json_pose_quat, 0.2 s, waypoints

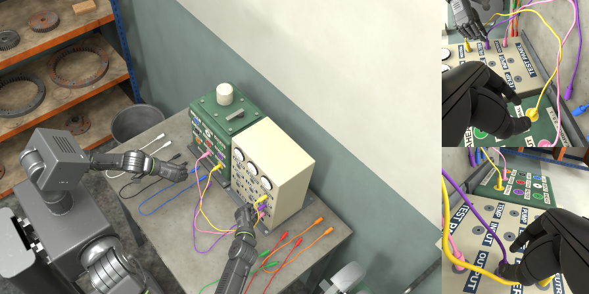R 559 -207 149, 87 12 -49, -2 98 21, 10, tips 13 23 105, 13 54 105, 6 36 62, -8 33 56, -18 33 51. L 456 75 144, 72 20 -66, -26 96 0, 9, tips 12 -24 104, 13 -55 105, 5 -37 63, -8 -34 56, -18 -32 50. Base. Camera 74 -689 1464, 35 47 -81, 80 -60 -1
{"right": {"position": [0.559, -0.207, 0.149], "rotation": [0.498, 0.046, 0.861, 0.095], "gripper": 0.010, "thumb": [0.013, 0.023, 0.105], "index": [0.013, 0.054, 0.105], "middle": [0.006, 0.036, 0.062], "ring": [-0.008, 0.033, 0.056], "little": [-0.018, 0.033, 0.051]}, "left": {"position": [0.456, 0.075, 0.144], "rotation": [0.409, -0.121, 0.903, 0.057], "gripper": 0.009, "thumb": [0.012, -0.024, 0.104], "index": [0.013, -0.055, 0.105], "middle": [0.005, -0.037, 0.063], "ring": [-0.008, -0.034, 0.056], "little": [-0.018, -0.032, 0.050]}, "base": [0.000, 0.000, 0.000]}

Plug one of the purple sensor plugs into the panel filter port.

{"right": {"position": [0.534, -0.197, 0.167], "rotation": [0.466, 0.054, 0.881, 0.065], "gripper": 0.009, "thumb": [0.013, 0.024, 0.105], "index": [0.012, 0.054, 0.105], "middle": [0.005, 0.036, 0.062], "ring": [-0.009, 0.033, 0.056]}, "left": {"position": [0.440, 0.070, 0.088], "rotation": [0.404, -0.121, 0.905, 0.056], "thumb": [0.012, -0.024, 0.105], "index": [0.013, -0.055, 0.106], "ring": [-0.008, -0.034, 0.055], "little": [-0.018, -0.033, 0.050]}}
